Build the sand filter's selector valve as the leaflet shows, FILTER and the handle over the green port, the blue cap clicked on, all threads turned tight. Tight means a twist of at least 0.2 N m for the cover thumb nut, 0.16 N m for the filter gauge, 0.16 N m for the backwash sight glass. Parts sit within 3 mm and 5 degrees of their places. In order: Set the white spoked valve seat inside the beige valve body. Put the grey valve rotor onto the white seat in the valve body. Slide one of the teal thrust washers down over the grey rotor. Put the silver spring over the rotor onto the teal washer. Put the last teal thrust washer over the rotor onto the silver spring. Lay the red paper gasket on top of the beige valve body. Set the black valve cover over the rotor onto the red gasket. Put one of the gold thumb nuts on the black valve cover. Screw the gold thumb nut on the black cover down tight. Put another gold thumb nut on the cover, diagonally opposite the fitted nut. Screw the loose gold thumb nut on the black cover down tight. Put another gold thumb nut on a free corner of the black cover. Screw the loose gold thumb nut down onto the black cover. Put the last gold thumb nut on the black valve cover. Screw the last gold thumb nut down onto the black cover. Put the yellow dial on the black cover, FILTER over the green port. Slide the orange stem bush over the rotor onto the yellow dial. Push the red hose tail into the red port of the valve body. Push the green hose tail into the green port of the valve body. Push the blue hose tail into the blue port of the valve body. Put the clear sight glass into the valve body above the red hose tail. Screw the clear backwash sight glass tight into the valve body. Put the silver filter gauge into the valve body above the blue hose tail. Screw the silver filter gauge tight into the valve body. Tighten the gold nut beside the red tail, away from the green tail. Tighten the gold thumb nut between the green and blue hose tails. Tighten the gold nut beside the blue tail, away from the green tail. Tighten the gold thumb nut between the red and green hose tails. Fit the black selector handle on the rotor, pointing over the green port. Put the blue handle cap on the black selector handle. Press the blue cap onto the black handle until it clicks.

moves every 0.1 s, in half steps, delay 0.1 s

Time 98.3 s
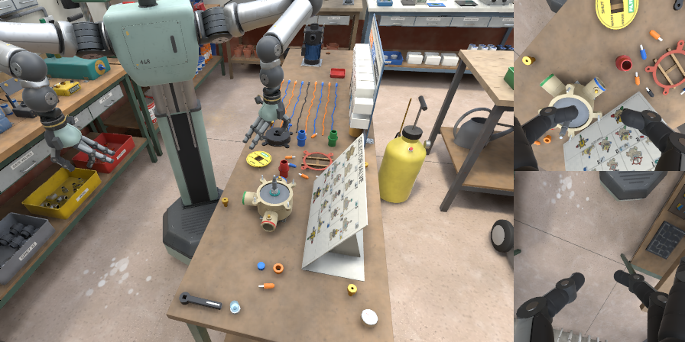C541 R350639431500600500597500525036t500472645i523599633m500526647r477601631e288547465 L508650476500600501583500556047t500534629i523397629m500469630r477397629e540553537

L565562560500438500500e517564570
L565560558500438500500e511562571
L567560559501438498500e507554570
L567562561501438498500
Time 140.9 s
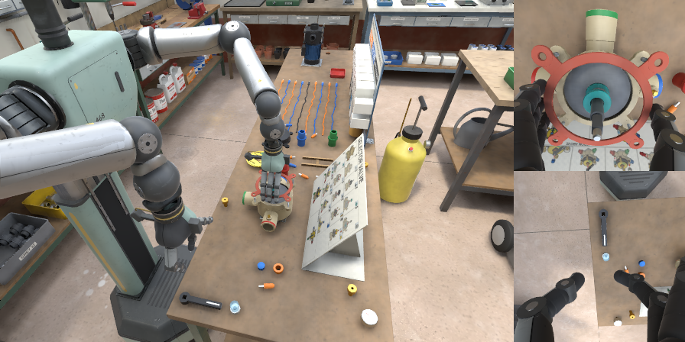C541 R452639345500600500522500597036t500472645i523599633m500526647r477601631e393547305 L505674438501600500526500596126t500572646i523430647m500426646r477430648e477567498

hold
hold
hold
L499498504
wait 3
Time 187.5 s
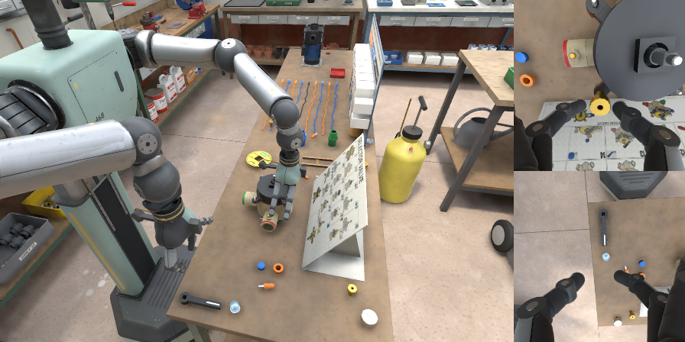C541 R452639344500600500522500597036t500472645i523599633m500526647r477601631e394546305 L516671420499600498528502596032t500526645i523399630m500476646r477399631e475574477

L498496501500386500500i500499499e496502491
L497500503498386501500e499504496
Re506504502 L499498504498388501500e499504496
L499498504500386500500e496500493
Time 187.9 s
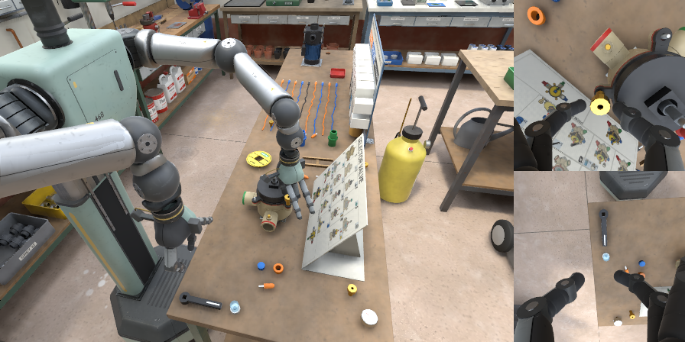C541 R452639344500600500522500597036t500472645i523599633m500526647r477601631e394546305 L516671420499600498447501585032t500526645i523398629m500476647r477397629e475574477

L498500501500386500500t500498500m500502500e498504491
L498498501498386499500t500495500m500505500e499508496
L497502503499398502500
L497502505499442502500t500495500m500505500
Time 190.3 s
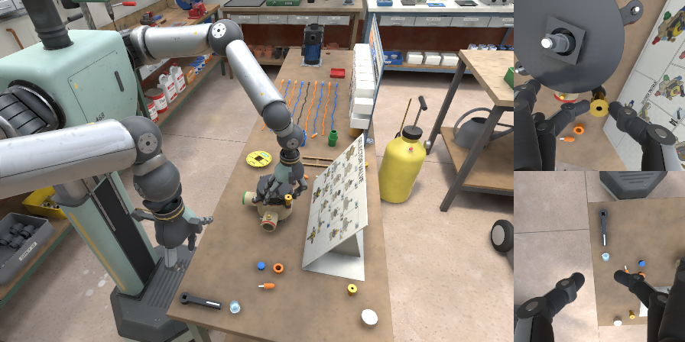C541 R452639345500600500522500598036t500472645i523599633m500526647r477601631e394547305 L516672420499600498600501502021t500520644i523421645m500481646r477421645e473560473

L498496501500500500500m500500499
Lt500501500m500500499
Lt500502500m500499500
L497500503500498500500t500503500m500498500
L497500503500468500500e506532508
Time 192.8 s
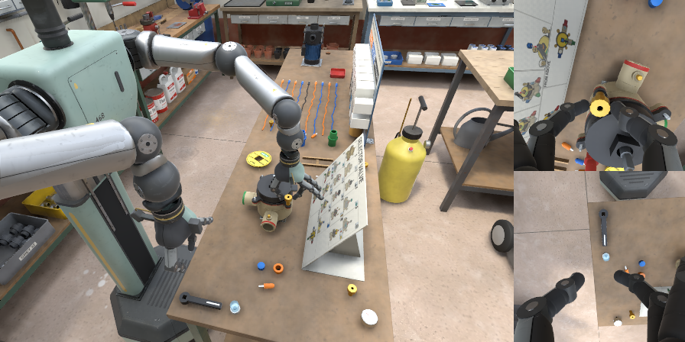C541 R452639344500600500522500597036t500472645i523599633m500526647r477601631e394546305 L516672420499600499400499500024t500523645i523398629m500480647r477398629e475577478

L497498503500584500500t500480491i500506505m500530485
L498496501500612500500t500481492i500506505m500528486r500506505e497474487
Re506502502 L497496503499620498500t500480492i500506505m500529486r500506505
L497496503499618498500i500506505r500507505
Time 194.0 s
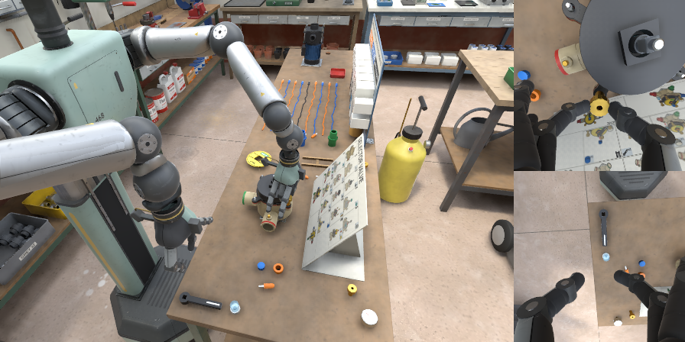C541 R452639344500600500522500597036t500472645i523599633m500526647r477601631e394547305 L516672420499600498566502575019t500519644i523417643m500483646r477414642e473561473

L499496504501614498500r500501500e499504496
L499496504500588500500t500491497i500499500m500516494e500510494
L497496503500544500500t500501500i500497499m500501500r500499499
Lm500499500
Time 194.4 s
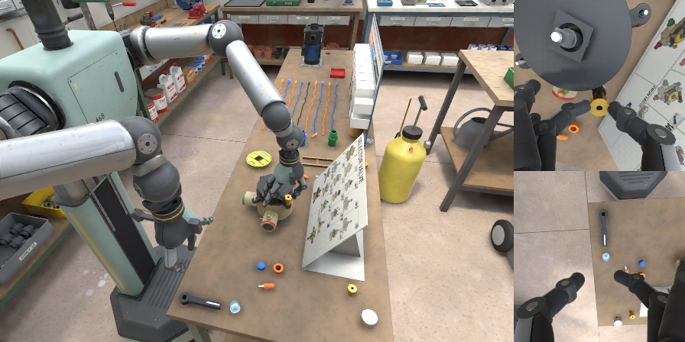C541 R452639344500600500522500597036t500472645i523599633m500526647r477601631e394547305 L516672420499600498600501507019t500519644i523422645m500482646r477417643e473561473

hold
Lt500500499r500499500
Lt500501500m500500499
Lt500504500m500497500
hold
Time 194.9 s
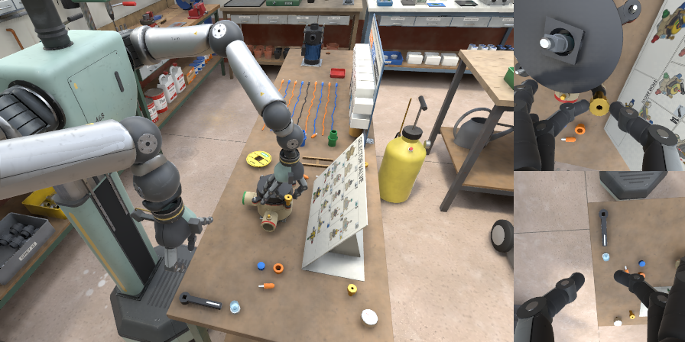C541 R452639345500600500522500598036t500472645i523599633m500526647r477601631e394547305 L516672420499600498600501501024t500522644i523419644m500480646r477415642e473561473

L498498501500498500500e501514496
L498498501500466500500i500489494m500498500r500492494e506532508
L498500501500424500500i500485491m500498500r500491494
L499500504500402500500i500485490r500490493
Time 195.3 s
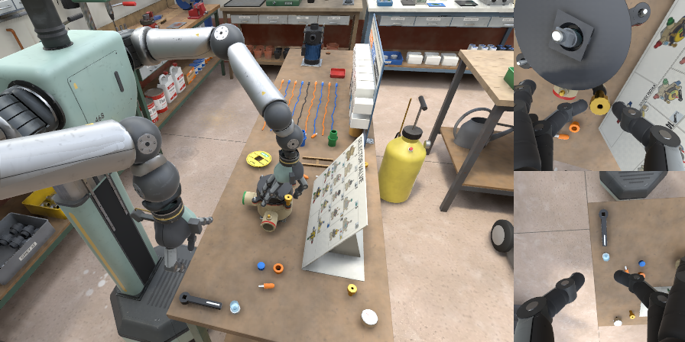C541 R452639344500600500522500597036t500472645i523599633m500526647r477601631e394547305 L516671420499600498598501519030t500525644i523415641m500477646r477412641e473563474

L498498501499396502500i500488491r500489491
L498498501499396502500i500491493r500491493
L498496501500396500500r500493494e503522497
L498494501500394500500
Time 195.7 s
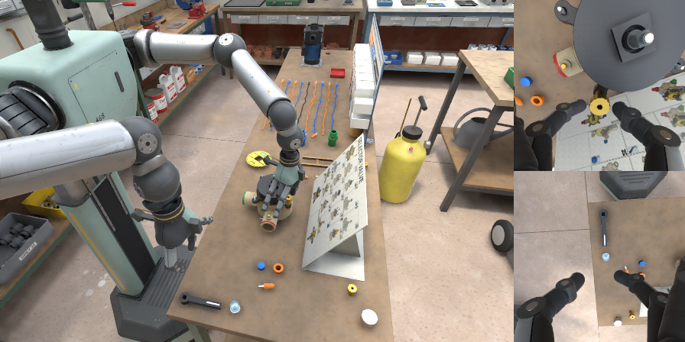C541 R452639345500600500522500597036t500472645i523599633m500526647r477601631e394547305 L516671420499600498557502582032t500525644i523400631m500476646r477400631e474570476

L497494503500396500500i500499499r500499499
L497496503498396501500r500497497e502518501
L497498503498396501500
L499498502500394500500e496508491
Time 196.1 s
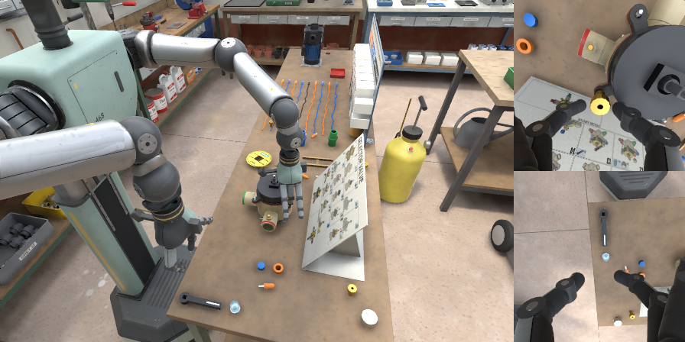C541 R452639344500600500522500597036t500472645i523599633m500526647r477601631e394547305 L516671420499600498483502599032t500525644i523398630m500476646r477400631e475574478

L497500503499394502500e499496489
L498496501500396500500
L499498504500396500500m500501500r500498498e498502491
L497504503499396502500t500497500m500504500
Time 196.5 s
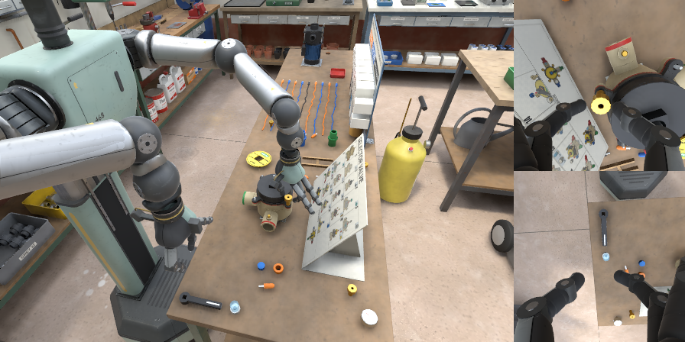C541 R452639344500600500522500597036t500472645i523599633m500526647r477601631e394546305 L516671420499600499418500558032t500525644i523398629m500476646r477400631e475574477

L497500503498398499500m500505500
L497502503498430499500t500496500
L499500504500472500500t500496500m500504500
hold
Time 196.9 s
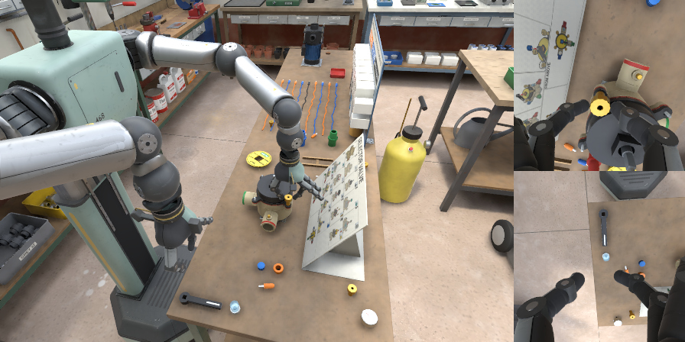C541 R452639345500600500522500597036t500472645i523599633m500526647r477601631e394547305 L516672420499600498400499501025t500523644i523398629m500480646r477400632e475577478

L498498501500504500500m500506498
L498498501500542500500t500490496i500505504m500517493r500500499
L498498501500588500500t500483493i500506505m500528487r500503503e497478489
Re505498503 L497498503501614498500t500481492i500506505m500528486r500506505
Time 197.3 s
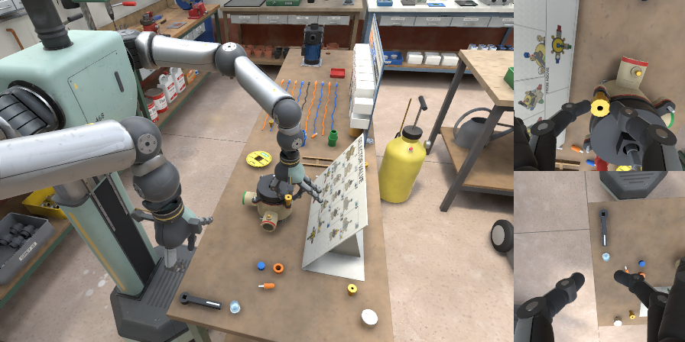C541 R452639345500600500522500597036t500472645i523599633m500526647r477601631e394547305 L516672420499600499402499521020t500521644i523400631m500483646r477402633e475577477

L497496503501620498500t500480492i500506505m500528486r500506504
L497496503500620500500i500506505r500506504
L499496504500620500500i500507505r500505503
L499496504499618498500i500507504r500507504
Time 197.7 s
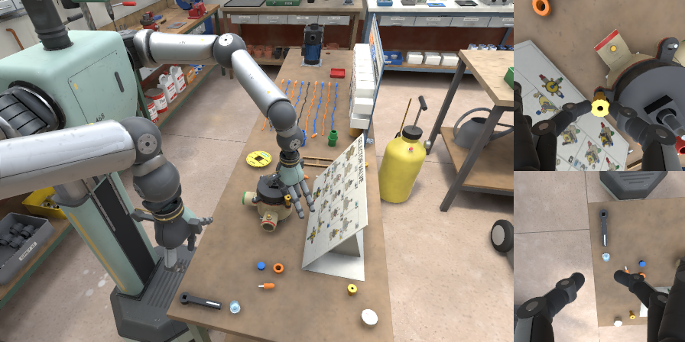C541 R452639344500600500522500597036t500472645i523599633m500526647r477601631e394546305 L516672420499600499455501589019t500520644i523406637m500484645r477409638e474570476

L499496504499618498500i500506504r500507504
L499496504501620498500i500506504r500507504
L501496504501618498500i500507504r500506503e490472475
L501496502501616498500i500504502r500505502
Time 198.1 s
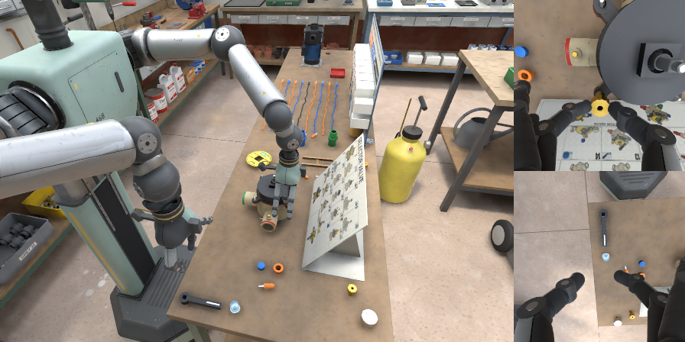C541 R452639345500600500522500597036t500472645i523599633m500526647r477601631e394546305 L516672420499600498541502591019t500520644i523414641m500484645r477416642e474565475

L499496502501614498500e494488484
L499496502501614498500i500502501r500504502e498500493
L499496502501614498500t500482493m500527487r500502501e499504496
L499496502500584500500t500491497i500501501m500514495r500501500e501508498
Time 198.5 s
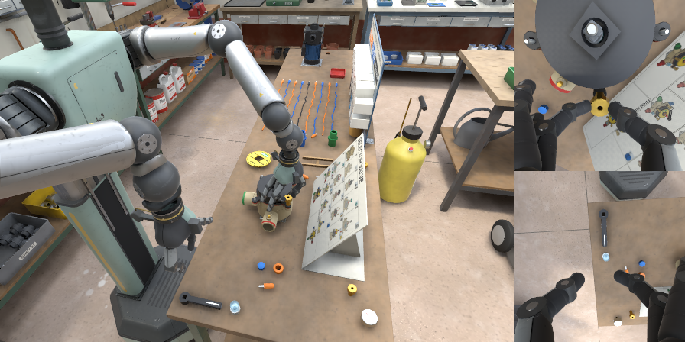C541 R452639345500600500522500597036t500472645i523599633m500526647r477601631e394546305 L516672420499600499596501529019t500520644i523418643m500483646r477421645e473560472

L499496502500540500500t500501500i500499499m500501500r500499499
Lm500499500r500498499
Lt500501500i500499499
Lt500501500
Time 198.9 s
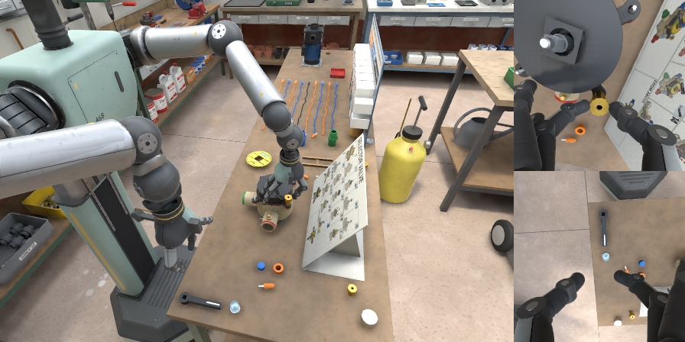C541 R452639345500600500522500597036t500472645i523599633m500526647r477601631e394546305 L516671420499600499600501501023t500521644i523418643m500481647r477420644e473561472

Lt500502500m500500499
Lt500504500m500498499
Lt500503500
L498498501500496500500t500501500
L498498501498462499500i500494497m500498500r500494497e506530510
L497498503498422499500t500501501i500488493m500498501r500486492
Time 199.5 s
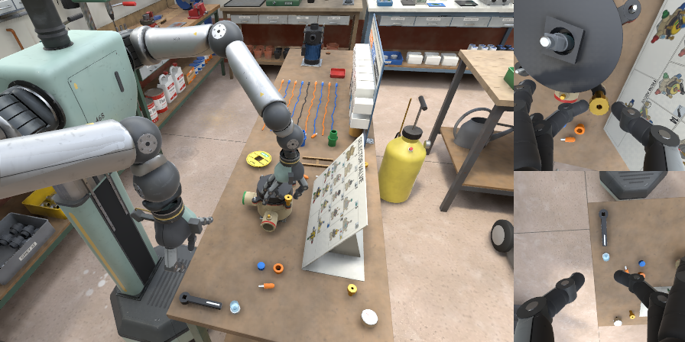C541 R452639345500600500522500597036t500472645i523599633m500526647r477601631e394546305 L516671420499600499600501502028t500524644i523417643m500479646r477420644e473561472

L498500506499400502500i500487491m500497501r500484490
L498498501499396502500i500489492r500485490
L498498501500396500500t500501500i500491493r500490492
L498496501500396500500i500493494r500493495e502526499
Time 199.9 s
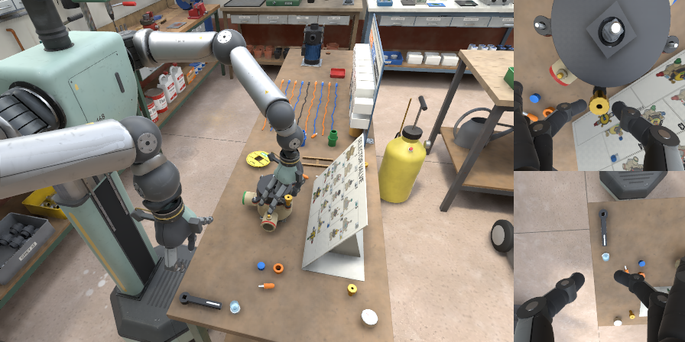C541 R452639345500600500522500597036t500472645i523599633m500526647r477601631e393547305 L516671420499600498577502564031t500525645i523405635m500476646r477405635e474568476

L497496503499398502500t500501500i500495496r500496497
L497496503499396502500e497518495
L497496503499396502500
L498496501500396500500e498514493
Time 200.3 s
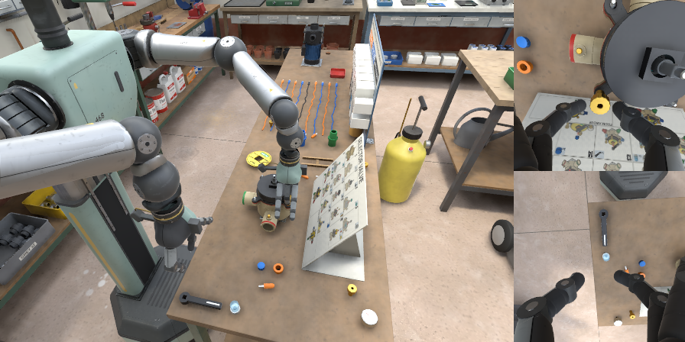C541 R452639344500600500522500597036t500472645i523599633m500526647r477601631e394546305 L516671420499600498510502599032t500526645i523397629m500476646r477398629e475573477

L499498504500396500500e498508493
L498498501500394500500e496502491
L497500503498396501500e501502496
L497498503498396499500t500498500m500501500e501502498
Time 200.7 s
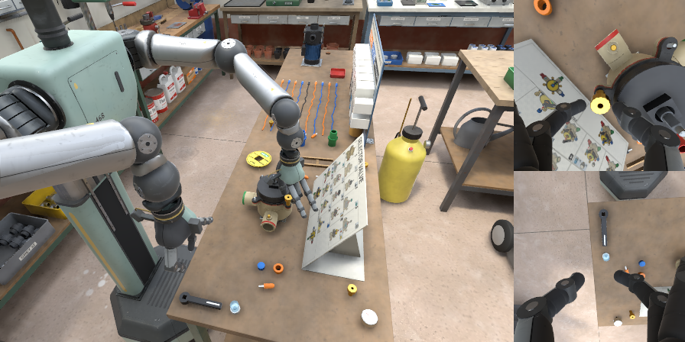C541 R452639345500600500522500597036t500472645i523599633m500526647r477601631e394547305 L516671420499600499437500577032t500526645i523397629m500476646r477398629e475574477

L499500504500396500500t500495500m500505500
L498504501499400502500
L498502501499434502500t500495500m500505500
L497500503500472500500t500498499m500503499
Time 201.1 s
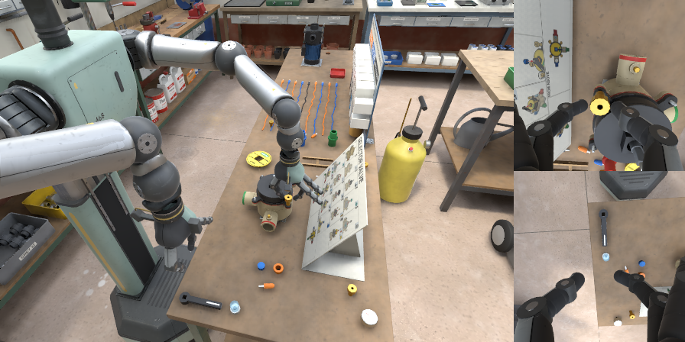C541 R452639345500600500522500597036t500472645i523599633m500526647r477601631e394546305 L516671420499600498401499512026t500523645i523397629m500479647r477398629e475577477

Lt500492497i500502502m500511496r500502501
L497498503498508499500t500485494i500505504m500522491r500504504e501494496
L497498503500548500500t500480492i500508506m500529486r500507506e498484491
Re506502502 L497496503501590498500i500507506r500507505
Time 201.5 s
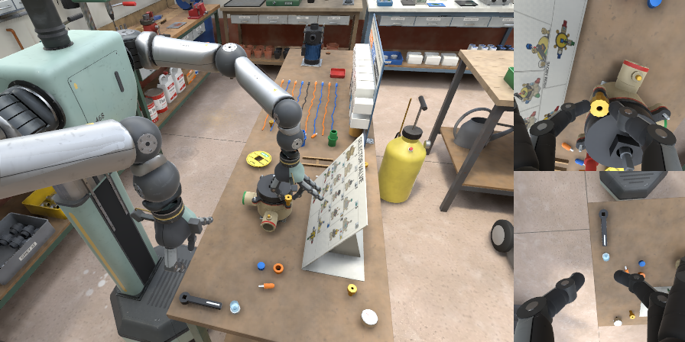C541 R452639345500600500522500597036t500472645i523599633m500526647r477601631e394546305 L516672420499600498400499502020t500520644i523399631m500482646r477401632e475577478

L497496503501612498500t500480492i500506505m500528486r500507505
L499496504501618498500i500507505r500506504
L499496504501620498500r500507504
L499496502500618500500r500507504
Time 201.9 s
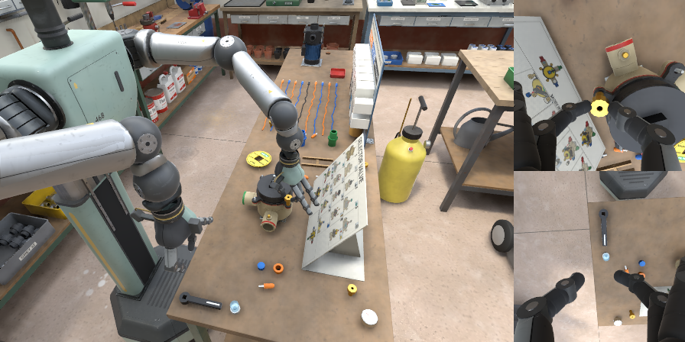C541 R452639344500600500522500597036t500472645i523599633m500526647r477601631e394547305 L516672420499600499430500571019t500519644i523407637m500483645r477408638e475571476

L499496502500620500500i500505503r500507504
L499496502499620498500i500506503r500507504
L501496502499620498500e493470486
L501496502501618498500i500504502r500505502
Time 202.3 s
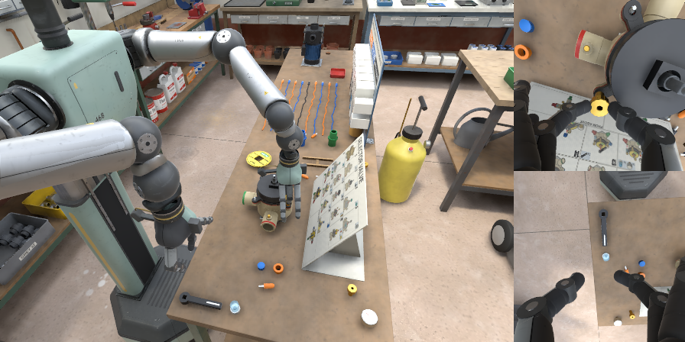C541 R452639345500600500522500597036t500472645i523599633m500526647r477601631e394547305 L516672420499600498511502599019t500519644i523414641m500483645r477416642e474566475

L499494502501616498500i500505502
L499494502501616498500e495486488
L499496502501614498500i500504502r500502501e498502491
L499496502500612500500t500483493m500526488e498504491
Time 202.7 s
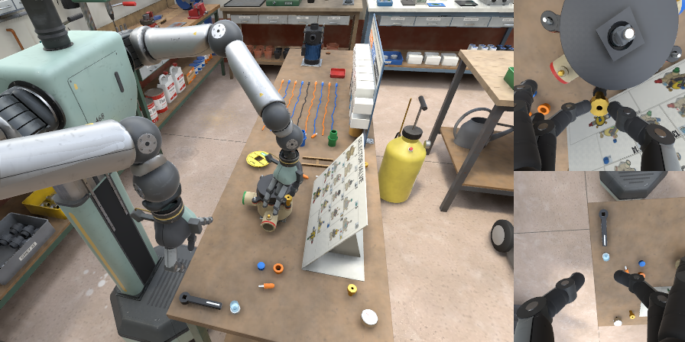C541 R452639344500600500522500597036t500472645i523599633m500526647r477601631e394547305 L516672420499600499583501556019t500519644i523420644m500483646r477421644e473560472

L500496500498582499500t500492498i500501500m500512496r500501500e499504496
L498496499498538499500t500501500i500499499m500501500r500499500
Li500498499m500500499e502512501
Lt500501500m500500499
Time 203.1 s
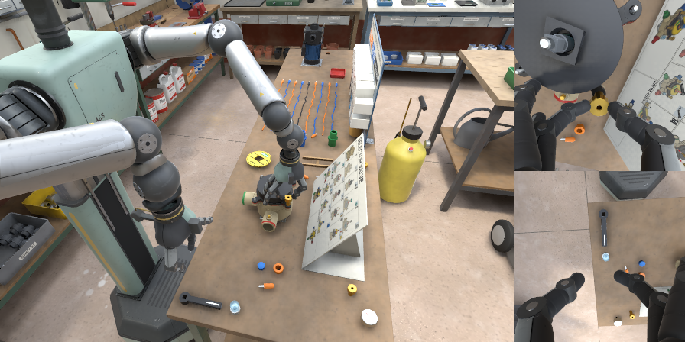C541 R452639345500600500522500597036t500472645i523599633m500526647r477601631e394547305 L516672420499600498600501501020t500520645i523422645m500482646r477422645e473560473

Lm500500499
Lt500502500m500499500
L497498503t500504500m500497500
Lt500504499
Lt500503500i500496498r500496498
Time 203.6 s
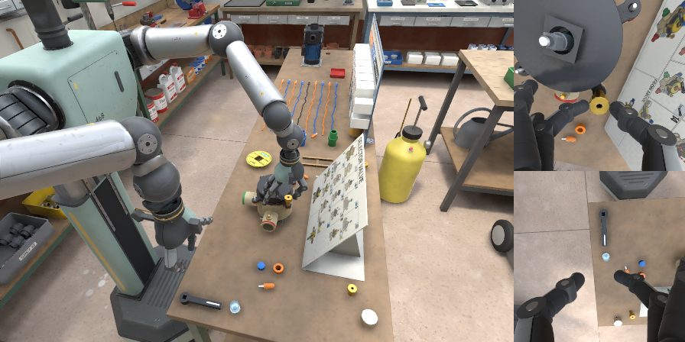C541 R452639344500600500522500597036t500472645i523599633m500526647r477601631e394547305 L516671420499600498600501501025t500522645i523419644m500479646r477421645e473561473

L497498503500490500500i500488493m500498500r500488493
L498500501500452500500i500486492r500483489e506540508
L497500503500416500500t500501501i500487491r500483489
L498500508499398502500i500488491m500499501r500487491
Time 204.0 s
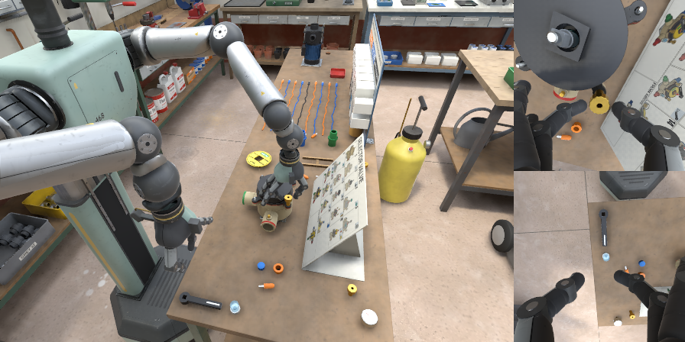C541 R452639344500600500522500597036t500472645i523599633m500526647r477601631e394547305 L516671420499600498599501515030t500525644i523410639m500477646r477412640e474564474

L499498504500396500500r500492494
L498498501500396500500i500494495
L498496501499396502500r500498498
L497494503499396502500e499518496
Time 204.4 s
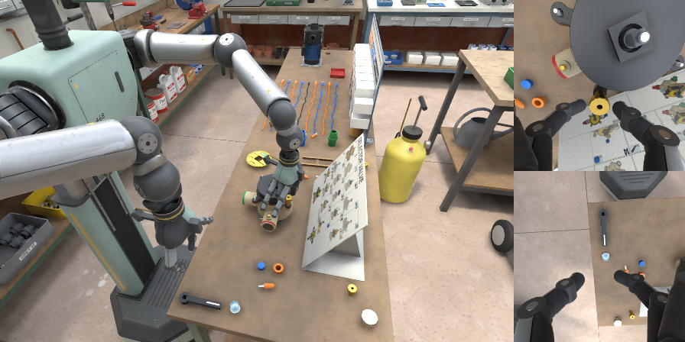C541 R452639345500600500522500597036t500472645i523599633m500526647r477601631e394547305 L516671420500600498560502580032t500526645i523399631m500476647r477399631e475571477

L497494503499396502500i500499499
L498494501500394500500r500498498e498512493
L497500503500396500500e498506493
L497498503500396500500r500497497e498498491
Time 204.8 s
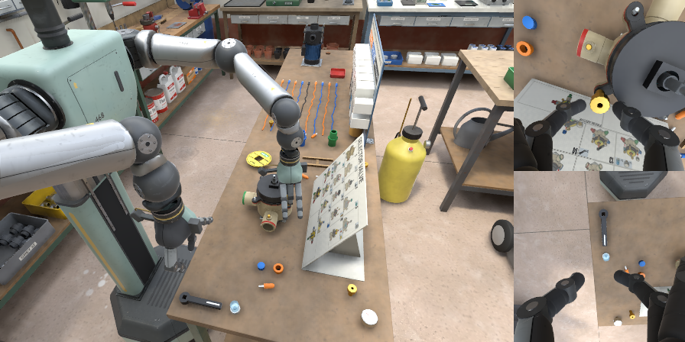C541 R452639345500600500522500597036t500472645i523599633m500526647r477601631e394547305 L516671420499600498486501599032t500526645i523398629m500476647r477400631e475574478

L497498503498396501500e499500496
L498498501498396501500e500502494
L499500504500394500500t500497500m500503500r500498498
L498502501500396500500t500494500m500506500e498518493
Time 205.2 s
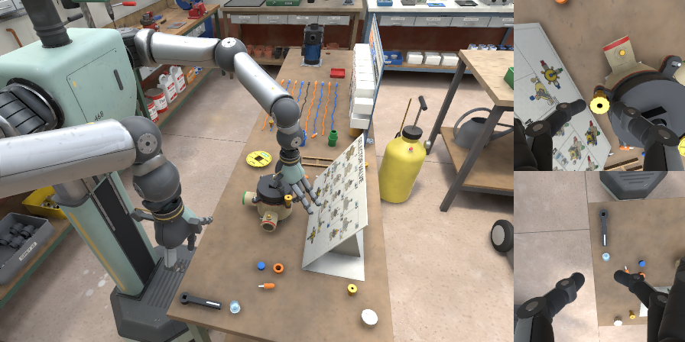C541 R452639344500600500522500597036t500472645i523599633m500526647r477601631e394546305 L516671420499600498421500561032t500526645i523398629m500476647r477400631e475574478

L497502503498406501500
L497502503500442500500t500498499m500503499
L497500503500478500500t500493497i500502502m500510496r500499499
Lt500486494i500505504m500521491r500501501
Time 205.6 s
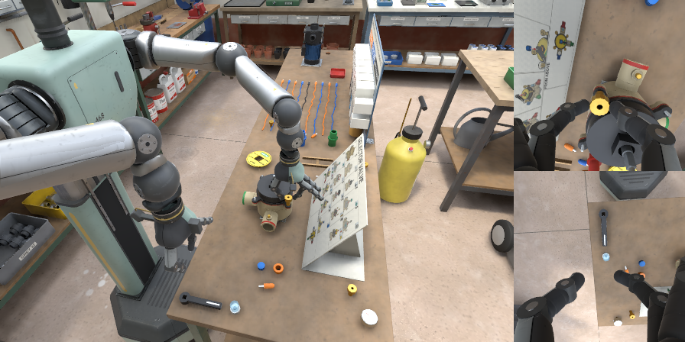C541 R452639345500600500522500597036t500472645i523599633m500526647r477601631e394547305 L516672421499600499400499501023t500522645i523398629m500480647r477400632e475577478

L498498501500514500500t500480492i500506505m500529486r500504504
L498496501500556500500t500480492i500506505r500506505
L498496501501598498500i500506505m500528486r500507505
L497496503501618498500i500507505r500507505e499474489
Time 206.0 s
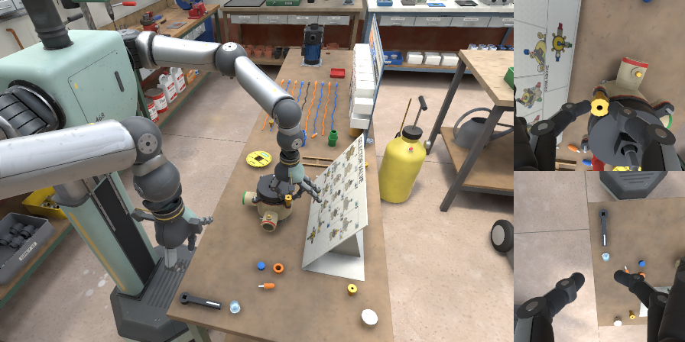C541 R452639345500600500522500597036t500472645i523599633m500526647r477601631e394547305 L516672420499600498402499517019t500519644i523403633m500483645r477404635e475577477

L499496504500620500500i500507505
L499496502500620500500i500507504r500505503
L499496502499618498500i500507504e495470488
L499496504499620498500i500507504r500503502
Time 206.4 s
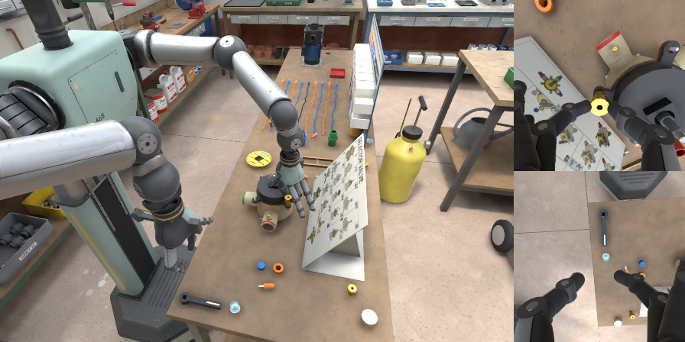C541 R452639344500600500522500597036t500472645i523599633m500526647r477601631e393547305 L516672420499600499450500587019t500519644i523410639m500483645r477411640e474571476

L499496504501620498500i500507504r500504502
L499496504501618498500i500507504
L499496504501618498500e491470479
L499496504500616500500i500504502m500529486r500503501
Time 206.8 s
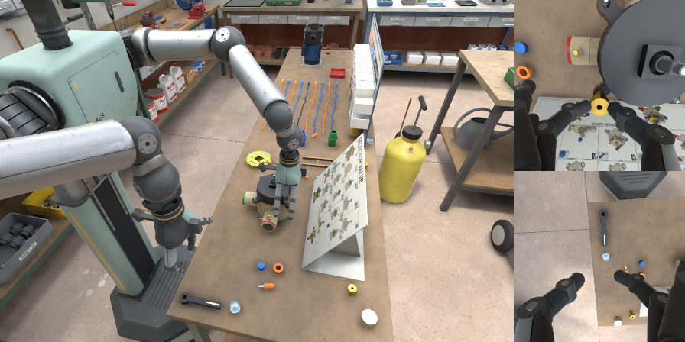C541 R452639344500600500522500597036t500472645i523599633m500526647r477601631e394547305 L516672420499600498537502593019t500519644i523418643m500483646r477416643e474564475

L499496504500614500500e494488484
L499496504501614498500r500503501e499502496
L497496503501608498500t500485494m500524489r500503501e500502500
L497496503500572500500t500494498m500510497r500500501
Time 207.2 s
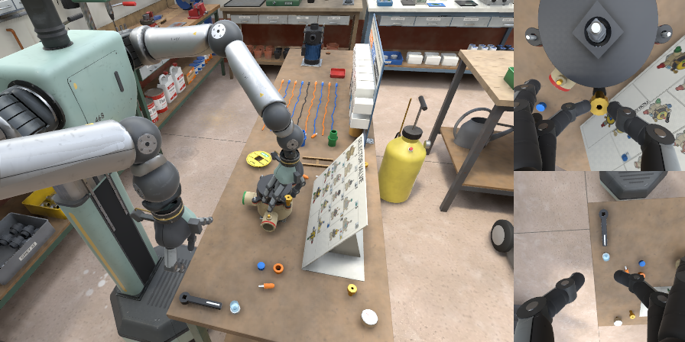C541 R452639344500600500522500597036t500472645i523599633m500526647r477601631e394546305 L516672420499600499594501533019t500519644i523422645m500482646r477419644e473560472

L497496503500530500500t500501500i500499500m500500501r500498499
Lm500499500r500498499
Lt500501500
Lm500500499
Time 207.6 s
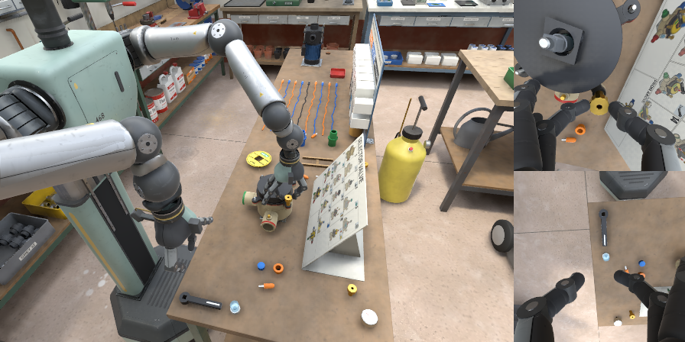C541 R452639345500600500522500597036t500472645i523599633m500526647r477601631e394547305 L516672420499600499600501501022t500521644i523421645m500481647r477419644e472560472

Lt500502499i500501500m500498499
Lt500504499m500497499
hold
L498498501498484499500t500503500i500492496m500497500r500493496e505524505
L498500499498444499500t500502501i500486492m500498501r500487492e510552517
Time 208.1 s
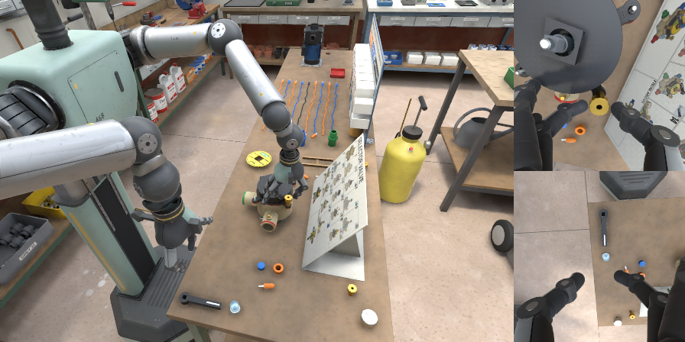C541 R452639345500600500522500597036t500472645i523599633m500526647r477601631e394547305 L516671420499600499600501502028t500524644i523422645m500478645r477418643e472560472

L498502501500410500500i500481488r500487492
L497500503499398502500t500501501i500484489m500499501r500488491
L499496502499394502500i500488491r500490493
L498498501499396502500r500492494
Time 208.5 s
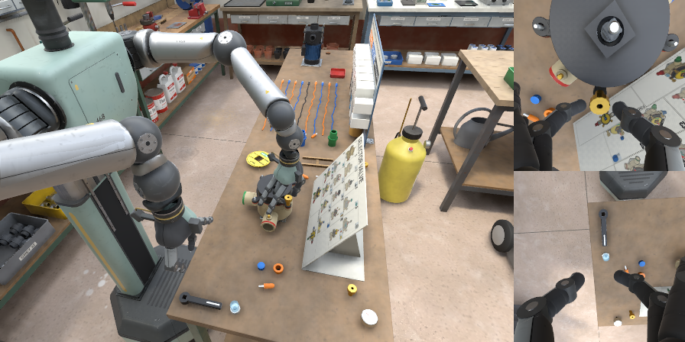C541 R452639345500600500522500597036t500472645i523599633m500526647r477601631e393547305 L516671420499600498578502562032t500526645i523403634m500476647r477404634e474568476

L498496501500398500500e499522496
L497494503500396500500i500498498
L497494503499396502500e500514494
L497498503499394502500e498510491
